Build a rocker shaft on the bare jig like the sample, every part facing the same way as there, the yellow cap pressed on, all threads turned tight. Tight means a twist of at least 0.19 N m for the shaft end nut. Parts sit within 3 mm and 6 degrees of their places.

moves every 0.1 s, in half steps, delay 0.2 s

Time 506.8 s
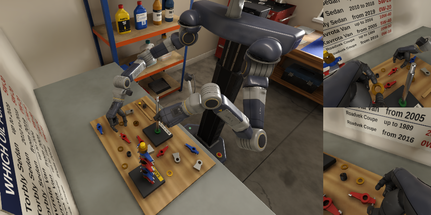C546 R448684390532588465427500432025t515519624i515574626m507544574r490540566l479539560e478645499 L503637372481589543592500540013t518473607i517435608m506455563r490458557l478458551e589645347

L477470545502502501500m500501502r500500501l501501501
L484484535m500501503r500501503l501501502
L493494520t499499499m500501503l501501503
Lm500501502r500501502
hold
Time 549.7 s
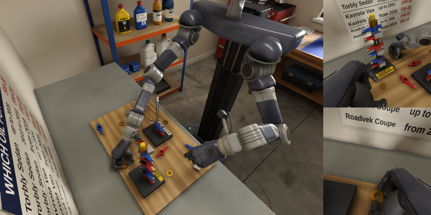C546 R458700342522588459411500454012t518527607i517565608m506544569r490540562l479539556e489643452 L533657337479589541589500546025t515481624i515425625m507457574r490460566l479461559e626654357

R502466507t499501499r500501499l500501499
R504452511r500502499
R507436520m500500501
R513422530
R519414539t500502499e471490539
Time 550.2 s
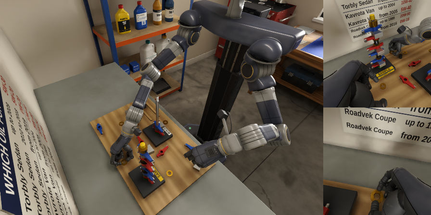C546 R459690343522588458411500454013t517527607i518565608m506544567r490541560l479540554e486641454 L533656337479589541589500546025t515481624i515425625m507457574r490460566l479461559e626654357

R523410547i500495498m500501500e472488541
R525410553t500503498m500501499l500500499e476488539
R528410556500496500500t500504498m500501498r499500498l500501499e479488539
R530414557500488500500i501494498m500500497r499501498l500501498e479486539
R532416558501480498500t500505497i501493497m500500497r500501498e479484539
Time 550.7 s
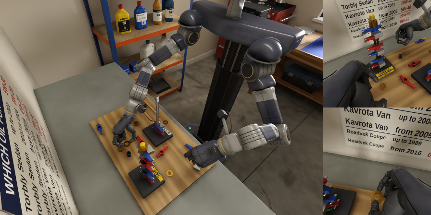C546 R464667355521588458411500454013t517527607i517565608m506544567r490542559l479540554e479640465 L533656337479589541589500546025t515481624i515425625m507457574r490460566l479461559e626654357

R533418559501476498500r500501498e479480539
R538420560500474500500m500501498l500500499e479478539
R541422563500472500500
R545426563501472498500
R549428561501472498500
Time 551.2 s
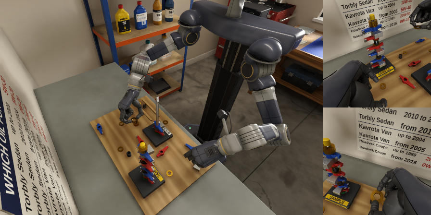C546 R473645371528588463421499438013t518527607i517565608m506545563r490543556l478541552e473635476 L533656337479589541589500546025t515481624i515425625m507457574r490460566l479461559e626654358

R552438558501474498500
R552450554501478498500e491484523
R548464543500484497500e493486517
R540478530498490499500
R529488519t499504498i501494498
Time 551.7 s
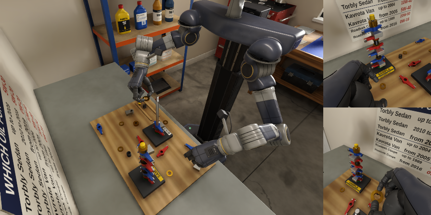C546 R488628387536588471437500422013t518527607i517565608m506545563r490543556l478541551e470630485 L533656337479589541589500546025t515481624i515425625m507457574r490460566l479461559e626654357

Rt499502498i501496498m500499501
Rm500499503r500499502l501500501
R502500501l501499502
Rt500501499m500499503r500499503
Rl500499502
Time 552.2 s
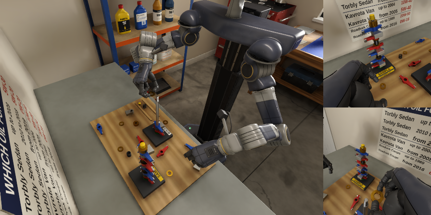C546 R491627390537588471439500421013t517527607i518565608m506544565r490542557l478541552e470630486 L533656337479589541589500546025t515481624i515425625m507457574r490460566l479461559e626654357

L499500504t500497500i500504500e504496498
L491504516503500502500t500496500i500505500
L481508529505500504500t500496500i500505500
L470520545511498506500t500497500i500504500
L461530556518496509500t500501500i500501500
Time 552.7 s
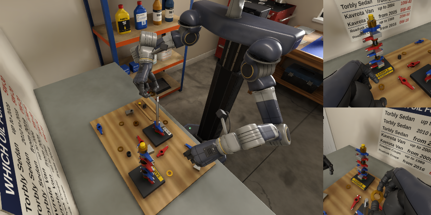C546 R491627389537588471439500421013t517527607i518565608m506544567r490541560l478540554e470630486 L532657339478588543589500546021t515478624i515428625m507457574r490460566l479461559e626654358

L453540567523496512500t501496500i501506499m500500499r500500499
L448548574526496515500t500498500i500501500m500500501r499500500e479546559
L447550575530496517500i500503500r499500500
L450550575528496516500t500494499i500506499m500500499r500500498l500500499
L455544571525496513500t500500501i500499500m499499500r501500500l500500501
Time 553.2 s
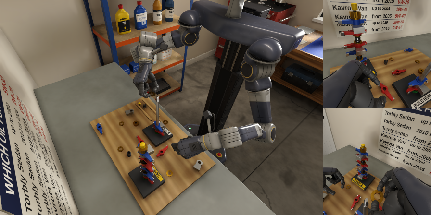C546 R491627390537588471439500421013t517527607i518565608m506544567r490541560l478540554e470630486 L517668358466572560587500549015t515475624i515433625m507457574r490460566l479461559e619667373

L459536562522496511500
L469524549514498508500t500503501m500500501r500500501l500500501
L480514537t500501500
L492506521502500501500
hold
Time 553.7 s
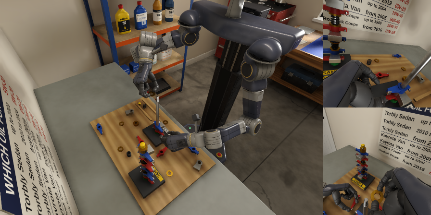C546 R491627390537588471439500421013t517527607i518565608m506544567r490541560l478540554e470630486 L507676373459558570586500551016t515475625i515432625m506456574r490460566l479461560e614673387

hold
hold
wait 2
L501498498
hold
hold
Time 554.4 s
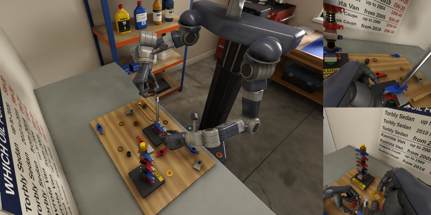C546 R491627390537588471439500421013t517527607i518565608m506544567r490541560l478540554e470630486 L506677374459558571586500551016t515475625i515432625m507457574r490460566l478461560e613674388

hold
L496502512
L492504521e499500504
L488504526e498502506
L489504524e496502509
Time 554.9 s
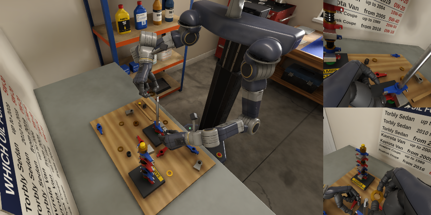C546 R491627390537588471439500421013t517527607i518565608m506544567r490541560l478540554e470630486 L505677375459558570586500551016t515475625i515432625m507457574r490460566l478461560e613674389

L489506524e496504509
L491504523e497502508
L494502515e498502503
hold
hold
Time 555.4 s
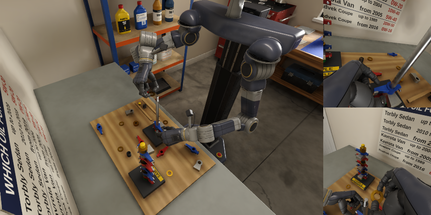C546 R491627390537588471439500421013t517527607i518565608m506544567r490541560l478540554e470630486 L502679381459558571586500551016t515475625i515432625m507457574r490460566l478461560e612675391

hold
Lt500494500i500504500
hold
Lt500494500i500504500
Lt500495500i500505500
Lt500495500
Lt500495500i500505500
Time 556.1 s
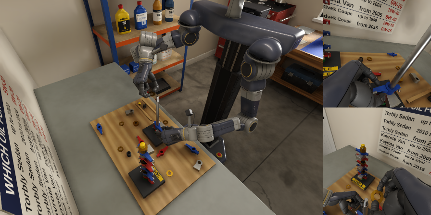C546 R491627390537588471439500421013t517527607i518565608m506544567r490541560l478540554e470630486 L501679382459558570586500551008t515469625i515435625m507457574r490460566l478461560e612675392

Lt500495500i501505500
Lt500497499i500502499
Lt500492497i501507497m500500499r500500499l501500498
Lt501487495i502512495m500500497r500500497
L502498501t501486495i502514495l501500497
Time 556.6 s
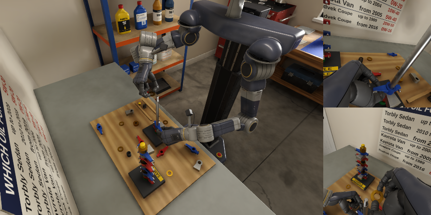C546 R491627390537588471439500421013t517527607i518565608m506544567r490541560l478540554e470630486 L502679382459558570586500551002t515465625i516440626m507457574r490460566l478461560e612675392

L502494501m500500497r500500497
L502492501m500500497r500500497l501500497
Lm500500497r500500497
Lt502487495m500500497r500500497l500500498
Lm500500497r500499497l500500498
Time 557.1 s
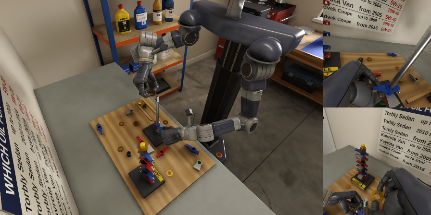C546 R491627390537588471439500421013t517527607i518565608m506544567r490541560l478540554e470630486 L501678382459558571586500551000t515464624i516440625m507456570r490460562l479461556e612675391

hold
L504498501500498500500m500500497r500499498l500499498
L508500503500488500500
L511500506499478502500
L510496507499474502500m500499498r499499499l500499499
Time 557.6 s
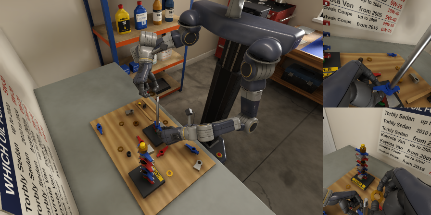C546 R491627390537588471439500421013t517527607i518565608m506544567r490541560l478540554e470630486 L502678382458558570585500552000t515464624i516440625m507456565r490459558l479460553e611676396

L510494507500474500500e437490645
L508498506500482500500
L506500505t502487496r500498499
L504500501
hold
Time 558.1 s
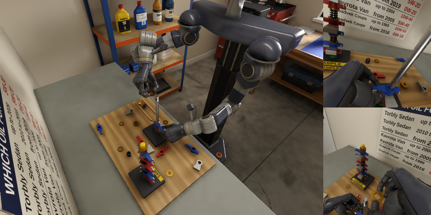C546 R491627390537588471439500421013t517527607i518565608m506544567r490541560l478540554e470630486 L503678383444558560573500568001t515463624i516440625m507455563r490458557l478459552e600675424

hold
L504500501
L504504501
hold
L502500501
